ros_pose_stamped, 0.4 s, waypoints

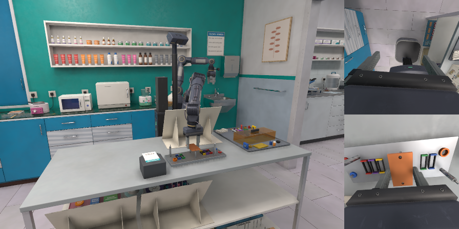R -129 -735 81, 0 -1 -100, -100 -7 0, 56. L 419 151 385, 0 0 -100, 0 -100 0, 110. Base. Camera -527 -1747 537, 25 94 -23, 97 -26 -1
right_pose: {position: {x: -0.1291, y: -0.7350, z: 0.0807}, orientation: {x: 0.733, y: -0.681, z: 0.003, w: 0.002}}
right_gripper: {position: 0.0557}
left_pose: {position: {x: 0.4185, y: 0.1509, z: 0.3849}, orientation: {x: -1.000, y: 0.000, z: 0.001, w: 0.001}}
left_gripper: {position: 0.1100}
base: {forward: 0.0000, left: 0.0000, turn_left: 0.000}

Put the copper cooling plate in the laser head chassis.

right_pose: {position: {x: -0.1292, y: -0.7353, z: 0.0707}, orientation: {x: 0.733, y: -0.680, z: 0.003, w: 0.002}}
right_gripper: {position: 0.0487}
left_pose: {position: {x: 0.4183, y: 0.1510, z: 0.3850}, orientation: {x: -1.000, y: 0.000, z: 0.000, w: 0.000}}
base: {forward: 0.0002, left: 0.0000, turn_left: 0.000}
